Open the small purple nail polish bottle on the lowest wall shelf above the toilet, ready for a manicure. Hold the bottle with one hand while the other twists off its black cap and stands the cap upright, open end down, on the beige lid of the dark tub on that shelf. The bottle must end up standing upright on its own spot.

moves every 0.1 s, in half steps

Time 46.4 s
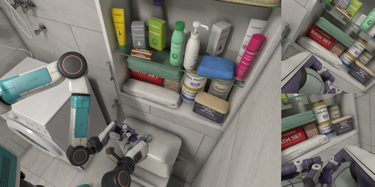C552 R482683334474558578595500532020t510527622i523559622m506564623r492529564l484531556e459649209 L481673336596528496497499400000t514452618i522448620m505446622r492471564l483469556e433616376

hold
Lt506478487
hold
Rt515533485
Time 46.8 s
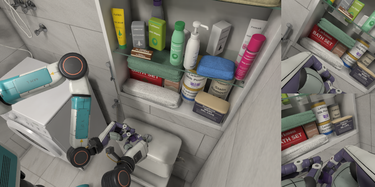C552 R482683334474558578595500532020t511526622i524559622m506564623r492529564l484531556e459649209 L481673336596528499499499400000t514452618i522448620m506446623r492471564l483469556e434617375

Lt504483491i498510496m500512493
Lt501494497i500503499m500504498r500500499
Lt499500500i500499500m499500500r500501500
Lt499500500m497500500r499500500
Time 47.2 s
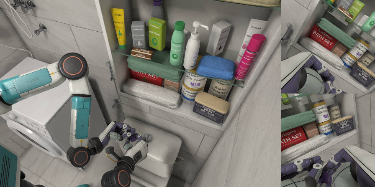C552 R482683334474558578595499532020t513526622i524560622m506563623r492529564l484531556e459649209 L481674336596529499499499400000t514453619i523446621m507443624r492471564l483469556e434617375

Lt500501500i499500500m499501499r500499500
Lt501501500m499502498r500499500
Lt501503500i500498501m499501498
Lt501508501i500493501m499498497r500500503l500500502
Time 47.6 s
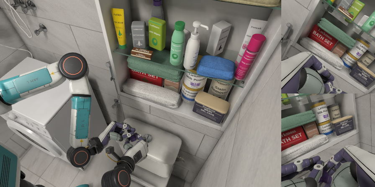C552 R482683334474558578595500532020t515526622i524561622m506563623r492529564l484531556e459649209 L481674336596529499499499400000t514455619i522444621m506439624r492471565l483469557e434617375

Lt501514502i501486502m499494497l500500508
Lt501517502i501486501m500490497r499499510l500500510
Lt501515502i501484500m500490497l500500506
Rt508533485i498490497m499487494 Lt501510501i501484499m501493498r499499506l500500505
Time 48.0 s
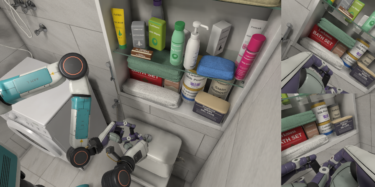C552 R483683334474558578595500532019t521528622i524564623m506562622r492529564l484531556e459649209 L481674336596529499499498400032t515473621i524425623m506426621r491470574l482469565e434617375

Li500491498r500499503l500500504
Rt502530486i498486496 Lm501500501r500499503
Rt498527488i498483495m500489495 Li499505500m500503502
Lt499502501i500507501m500504502l500499502
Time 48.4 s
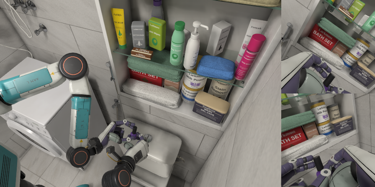C552 R483683334474558578595500531018t525531621i524566623m504561622r492529564l484531556e459649209 L481674336596529498499498400037t515476621i524421622m506426622r491469578l482469569e434617375

Rt495527488i498482495 L500498500500498500500i500508501
hold
L500500498i500504500l500499502
Rt496527488
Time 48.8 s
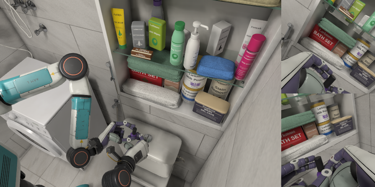C552 R483683334474557578595500531018t522531621i524566623m504561622r492529564l484531556e459649209 L481674336596529499500498400035t515478622i524427623m506428623r491469578l482468570e434617375

hold
Rt495526488 Lt500499499
hold
L500498502500504500500
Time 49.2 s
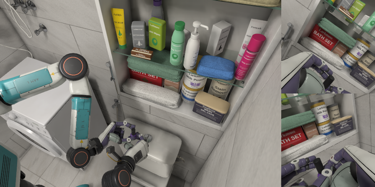C552 R483683334474557578595500531019t517531621i524565623m504563623r492529564l484531556e459649209 L481674336596529499499498400034t515477622i524428623m506428623r491469578l482468570e434617375

Ri498484496 L503496510497514507500
L505494518494528511500
L504494516491538509500i500499500
Ri497486496m501485494 L502496512491544507500
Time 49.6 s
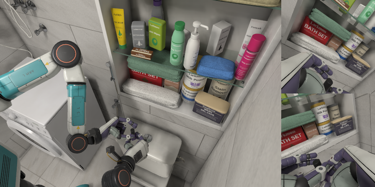C552 R483683335474558578595500531019t516531621i525565623m504564623r492529564l484531556e459649209 L482673338591534476477492403033t515477621i524428623m506428623r491469578l482468570e428610384

L501498508491550505500
L501498508488554504500e423482582
L501500510488556502500e405508597
L504500512488558502500e400514590
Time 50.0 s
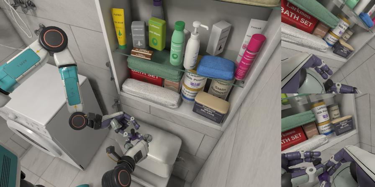C552 R483683335474558578595500531019t515531621i524565623m505564623r492529564l484531556e459649209 L482673338573532439441484421034t515477621i524428623m506428623r491469578l482468571e412605401

L505498509488556502500e402524577
L505498505488554500500m500502500e410542564
L505500507488552498500i500499500m500501500
L505502507490548498500t501492499i499503500m500504499r500500498l501500499
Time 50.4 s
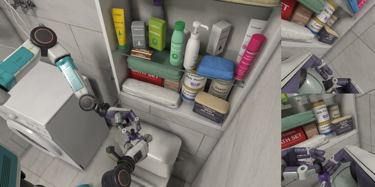C552 R483683335474558578595500531019t515531621i524565623m505564623r492529564l484531556e459649209 L483673338543525413415478452033t515476621i524427623m506429623r491469578l482468570e394613415

L505500505493538497500t500500501i500500501m500501500r500500499l501500500
L503500504493530497500t500499500i500499500
Rt500526489i498485496m500484493 L503502506496520499500t501491498i500505499m500505499r500501498l500500499
L501504510t500501500i500502499m500499500r499500500l500500501
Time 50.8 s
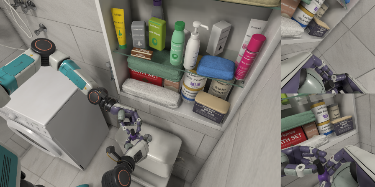C552 R483683335474558578595500531019t515531621i525565623m505564623r492529564l484531556e459649209 L483673339525522406407478470025t515471621i524430623m506433622r491469577l482468569e385629418

L501500504500500498500r499500500
Lm500497501r500500501
Lt500502501i500499501
L498498498501496496500e510478499
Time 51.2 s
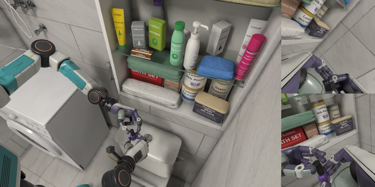C552 R483683335474558578595500531019t514530621i525564623m506564623r492529564l484531556e459649209 L483674339526521406407479469031t515476622i524430623m506430623r491469579l482468570e384631418

L495500497502490490500r500500499e518462497
Rt503527488i497487496 L493500497502486486500t500499500
L494502499502484486500
Rt504522491i497489497m500486494 L494502499504484487500
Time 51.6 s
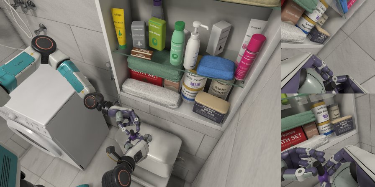C552 R483683335474558578595500531019t513530621i525564623m506564623r492529564l484531556e459649209 L482674339538520410409489459030t515475622i524430623m506430623r491469578l482468570e387626418

Rt503518494i498491498m500488495 L493502497504486487500
L495502497503492492500
hold
Rt503519493m500489495
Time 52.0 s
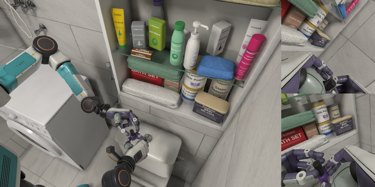C552 R483683335474558578595500531019t514529622i525564623m506564623r492529564l484531556e459649209 L481674338544520412411495455030t515475622i524430623m506430623r491469578l482468570e388626417

L498498500t500499500i500502500m500501500
Lt500495500i500507500m500504500
Lt500494500i500508500m500505500
Lt500494500i500508499m500505500
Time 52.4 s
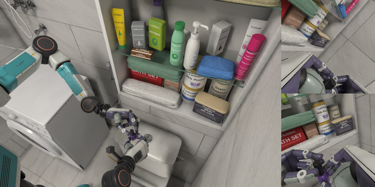C552 R483683335474558578595500531019t515529622i525564623m506563622r492529564l484531556e459649209 L481674338543520412411495455021t515471622i524436623m506434623r491469578l482468570e388626417

Lt500494500i500506499m500506500
L500500500500498498500t500494500i500505499m500505500
Lt500500499m500506500
L500500500500500500500i500499500m500506500
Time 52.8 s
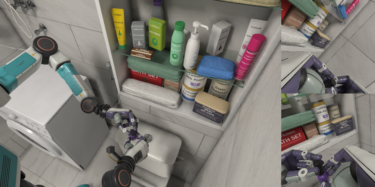C552 R483683334474558578595500531019t515529622i525564623m506563622r492529564l484531556e459649209 L481674338544519412411495454015t515469623i524440622m506439623r491469578l482468570e388626417

Lt500493498i499502500m500502499
Lt501484496i499505499m500504498r500501496l501500498
Lt502478493i499509498m499507496l502501496
Rm499491497 Lt502479492i499509497m499509495r500501496
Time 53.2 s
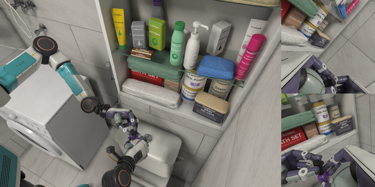C552 R483683334474558578595500531019t515529622i525564623m506563622r492529564l484531556e459649209 L481674338544519412411495454012t515467622i524441622m506440623r491469576l482469568e388626417

Lt502481492r500501496l502501496
Lr500501496l502501496
Lr500501496
Li498510498r500501496l501501496
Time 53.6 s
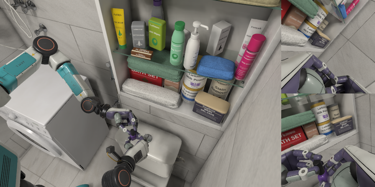C552 R483683335474558578595500531019t515530622i525564623m505563623r492529564l484531556e459649209 L481674338544519412411495454012t515467622i524440622m506440622r492471572l484470563e388626417

Ri498489497
Ri498490497 Lt502482493r500501496
Rt501509498i499495499m500496499r500500499 Lr500501496l500499498
Rt501500500i500501500m500501500r500500501l501500500
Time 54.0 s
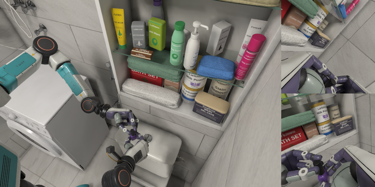C552 R483683335474558578595500531020t515529622i525565623m505563623r493529564l484531556e459649209 L481674338544519412411495454012t515467622i524441622m506440622r492472569l484470559e388626417

Rt500499500r499500500l500500499 Lt502481493m500508497r500501496
Ri500501500r500500499l499500500 Lr500500496l500499499
Rt500499500m500501500r500500499l500500501
Rt500499500i500501500m500501500l500500501
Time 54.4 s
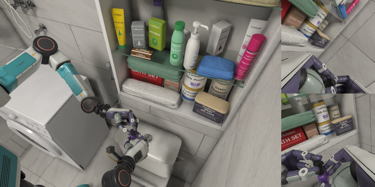C552 R483683334474558578595500531023t515527622i525566623m505565623r492529565l483531556e459649209 L481674338544519412411495454012t515467622i524441622m507440622r492472566l483469557e388626417

Rt500495500i500505500m500506500r500500501l501500502
Rt500496500i499505500m500507500r500500503l500500506 Lr500499497l501500500
Rm501505500r499501509l500499507
Ri499501500l499501510
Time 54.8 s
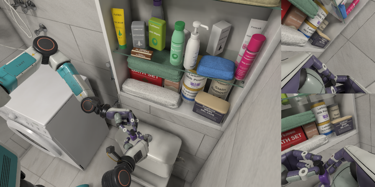C552 R483683334474558578595500531033t515524622i524571623m506572623r492529571l483531562e459649209 L481674338544519412411495454011t515467622i524442622m507440622r492471564l483469557e388626417

Rm501500500l499500505
Rr500501503
Rt500501500r500501503l500501502 L500498498500504500500
L500496498502508498500
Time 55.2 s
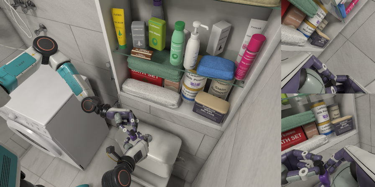C552 R483683334474558578595500531033t515524622i524571623m506572623r492530576l482531566e459649209 L481674338542519411410495456011t515467622i524442622m507440622r492471564l483469557e388626417

Rr499501503l500501505 L502496498504512497500
L501496496504514497500
Rl500501502 L502496498504514497500
Rl500500501 L502498498504512497500
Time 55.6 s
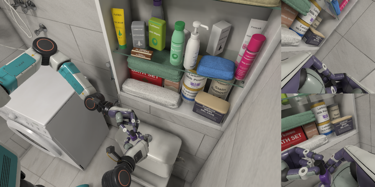C552 R483683334474558578595500531032t515524622i524571623m506572623r491531578l482532570e459649209 L482674337534521408406498465011t515467622i524442622m507440622r492471564l483469557e387628418

L502498498504508499500
L500498498502504500500
hold
hold
Ri500499500
